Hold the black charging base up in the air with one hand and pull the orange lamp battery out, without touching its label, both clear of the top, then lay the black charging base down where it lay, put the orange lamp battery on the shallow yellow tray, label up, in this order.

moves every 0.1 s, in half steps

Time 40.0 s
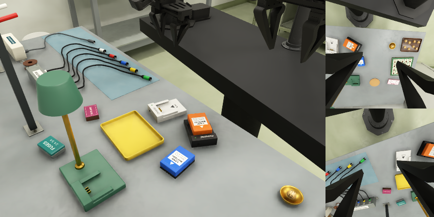C538 R503578433500600502549502413066 L553551357502600500549499413066

R499474497493500501500 L498490499500500504500
R500476491493508497500 L493500501502492501500
R500476485491524491500 L484518506505482498500
R504476473489540482500 L473538512510466493500
R503480464487554476500 L462556516513452491500
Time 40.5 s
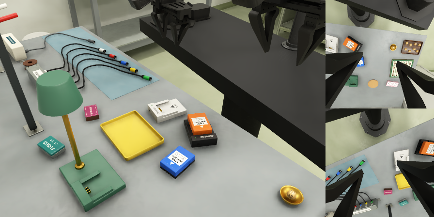C538 R505578432504600501540499409066 L551554358504600503555500417066

R503478460485564471500 L457568518517442488500
R505476456484568468500 L454574523519438487500
R509468456484568468500 L453576525522434486500
R510460458482568468500 L452578528522434486500
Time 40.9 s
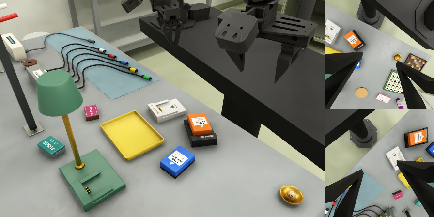C538 R506578426519598492503491400066 L544566361509599514580502440066

R512456459482570468500 L450580528522432486500
R513456462482570468500 L451582526522432486500
R511448461482570468500 L449584525521434488500
R511444461479570468500 L448584522519434487500
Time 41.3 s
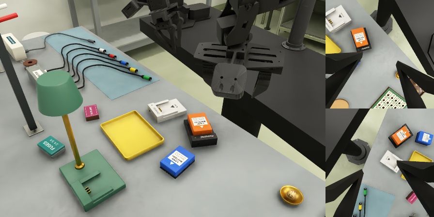C538 R508578420528594480467490406066 L537578366510596527595499469066

R514446460480570467500 L448582522518438489500
R521446459480570467500 L452580522518440489500
R524446458480568467500 L455578521516446490500
R524446458481568469500 L459578518515452491500
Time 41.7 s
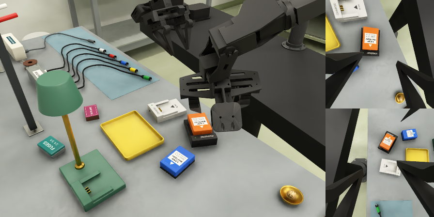C538 R511577413533586460428496431066 L529594370505591540599492506066

R525446459481566469500 L467570514511464494500
R525448461482562472500 L477556507508476497500
R519448467482554476500 L486536502
R513448475484544482500 L491520500
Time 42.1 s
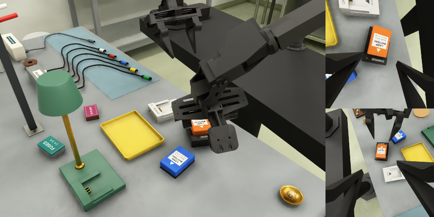C538 R513577407528579445408507462066 L525604372501589545597488520066

R510446483485528489500 L496508500
hold
R506448496487506499500
R505448498
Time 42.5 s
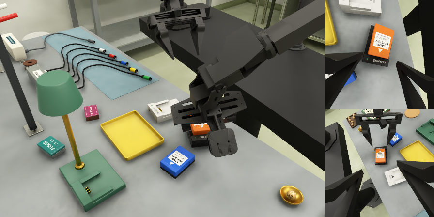C538 R514577405525576441404511473066 L524606372501589545597488522066

hold
hold
L496496498
L494504495500498504500
L490514489
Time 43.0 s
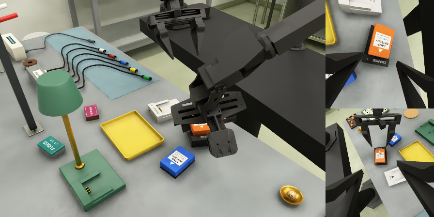C538 R514577405525576440404511474066 L524607372501589545597488522066

L491520487502498505500
L494524489
L497522492
L502518496501498503500
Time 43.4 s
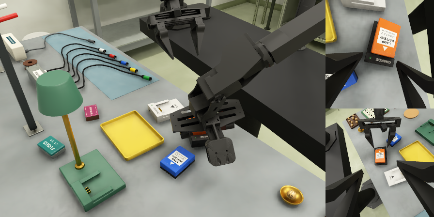C538 R514577405525576440404511474066 L523611371500589545597489522066

L503504497499498506500
L505492498498498508500
L505488498498498514500
L499486497496498522500
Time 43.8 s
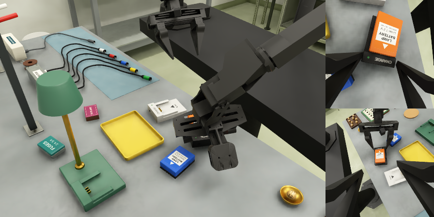C538 R514577405525576440404511474066 L525614371499589545597490523066

L495490496495494526500
L494494495494490528500
L493492497494492522500
hold
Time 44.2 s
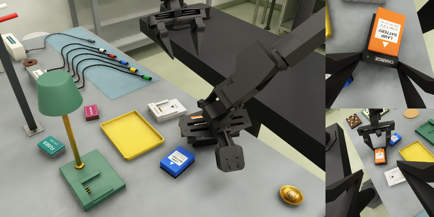C538 R514577405525576440404511474066 L525616370487590542597502526066

hold
hold
L492478503499500506460
L492478503499500506460
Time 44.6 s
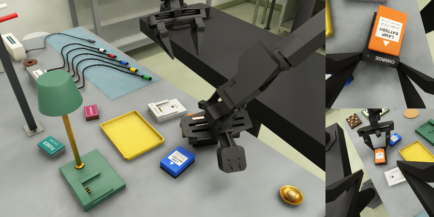C538 R514576405525576440404511474066 L525616370485590541596503527064

L492478503499500506490
L492478503499500506490
R506452496 L492474503499500506490
R508472484 L487452505500500509500
R509494471 L482424510
R511518457 L477394520502494510500
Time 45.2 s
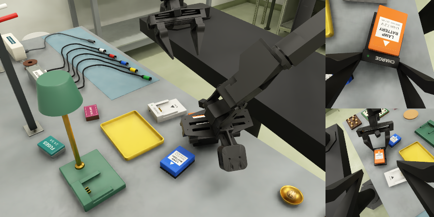C538 R514577404524575439404510474066 L526614370486590541596503527064

R514534451491500500500 L472378533501488512500
R515528454 L466382541502484514500
R516512461489500499500 L467398544502482514500
R514496469 L471420535502486514500
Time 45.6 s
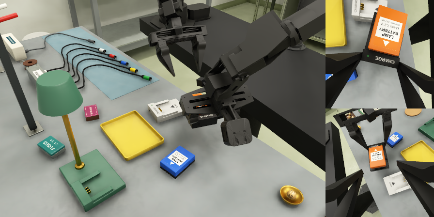C538 R514586398524575438404510475066 L524602375482590541593503536064

R513486477 L474438523
R510478483491500500500
L480456506
L480458504501498512500
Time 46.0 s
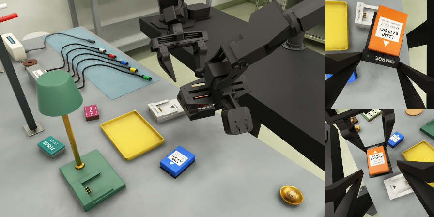C538 R515588397524574438404510475066 L523599377480589540592503539064

hold
hold
R511486485492500503500
R515502483493502506500
R518512480
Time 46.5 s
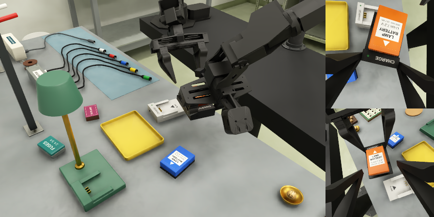C538 R515589396523574437403509476066 L523599377480589540592503539064

R521512479
R518502480
R511490481493500501460
R508480484491500500460
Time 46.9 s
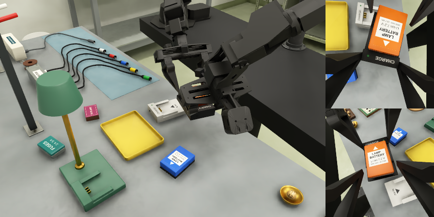C538 R517596395521575438403508476051 L523599377480589540592503539064

R507472485491500500460
R506472487493500501490
R507472490493500501490
R507472490493500501490
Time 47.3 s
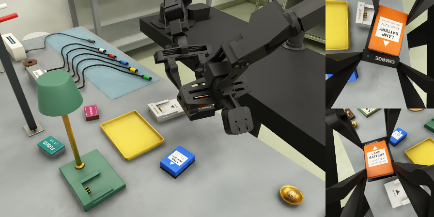C538 R517596394521575437403507477047 L523599377480589540592503539064

hold
R507472490
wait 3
R492454507493504501500
R478440525494510504500
R466436546498514504500
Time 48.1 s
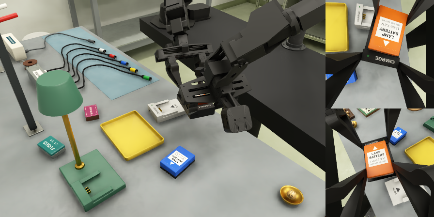C538 R517595396519575437403507478047 L523598379480589541593504538064

R453436560500516504500 L481462498
R443440566500518504500
R434446571500518504500
R428452570500518504500
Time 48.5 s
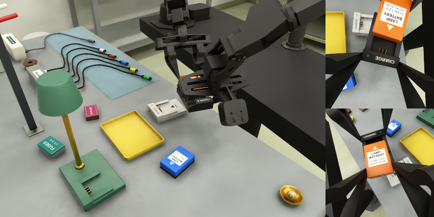C538 R516594406515578440402506483047 L522597382480588542593504536064

R434450562497514503500
R452450551495510502500
R475448539493506501500
R490448522
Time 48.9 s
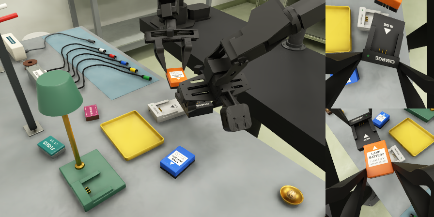C538 R507594416511581442401506490047 L522597378478589541592505539064

hold
hold
R494450495488502501500
hold
hold
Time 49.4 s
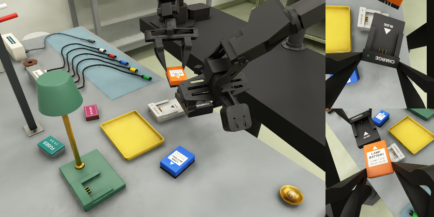C538 R507594418510581442401506490047 L522597378478589541592505539064

R479462479491502500500 L499502482500508504500
R463474465491504500500 L507528466502516501500
R434482441489506499500 L510558450501520498500
R412492424489510499500 L512576446501518498500
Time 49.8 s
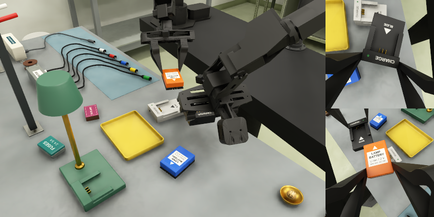C538 R503595413510580441401506491047 L523603373482589542595505530064

R397490413489510499500 L508574458500512500500
R392486409489512499500 L505566474502508501500
R396486410489510499500 L500550487
R402488416489510499500 L497534492
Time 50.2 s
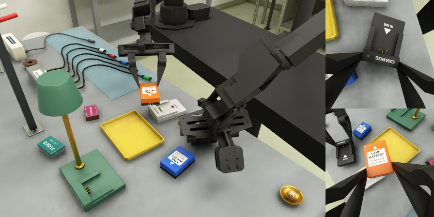C538 R487598401507579439400506496047 L524615369486589544597504525064

R409496421489510499500 L495520496499498502500
R419504428489510499500 L497510497
R434510441488506501500 L497504497
R453512459488504501500 L497504497499498502510
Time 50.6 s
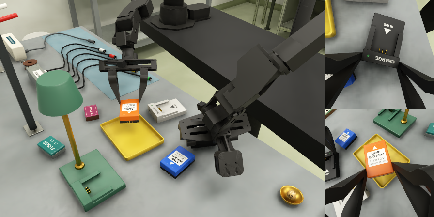C538 R476605391506578438400507500047 L524616369485589544597504525064

R471498471
hold
L498498499
R492460488
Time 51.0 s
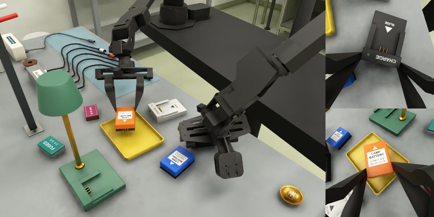C538 R474608390505578437400508501047 L524617368485589543597504526066

hold
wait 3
R499470482 L492466490499500506500
R504482478 L487436476498500508500
R507492475 L485406465
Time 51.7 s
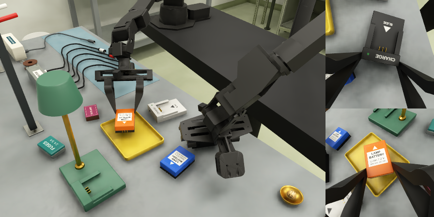C538 R474610389505577437400507501047 L525615367486589543597503525066

R512496475 L485382456499498511500
R514496480495498502500 L489372453
R514496484 L493370453
R512492488 L494380455
